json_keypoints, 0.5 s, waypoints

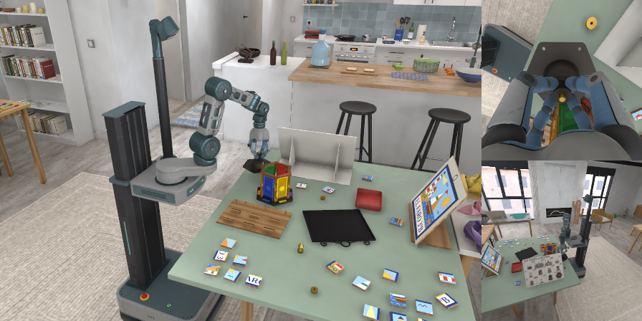R 370 377 946, 0 1 -100, 98 -20 0, 26, tips 0 -21 156, 22 0 157, 0 23 157, -23 0 157. Base. Camera 950 -1283 1801, -34 82 -45, 92 38 0
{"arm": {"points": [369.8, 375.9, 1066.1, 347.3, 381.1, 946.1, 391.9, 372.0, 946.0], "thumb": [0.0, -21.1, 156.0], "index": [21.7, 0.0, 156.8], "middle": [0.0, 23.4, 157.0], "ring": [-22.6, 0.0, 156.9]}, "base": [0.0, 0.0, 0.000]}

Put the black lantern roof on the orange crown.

{"arm": {"points": [400.4, 346.4, 1179.0, 384.7, 347.8, 1059.0, 415.3, 344.9, 1058.9], "thumb": [0.0, -0.7, 145.0], "index": [-9.7, 0.0, 136.4], "middle": [0.0, -10.0, 135.6], "ring": [10.8, 0.0, 135.5]}, "base": [0.1, 0.0, 0.000]}
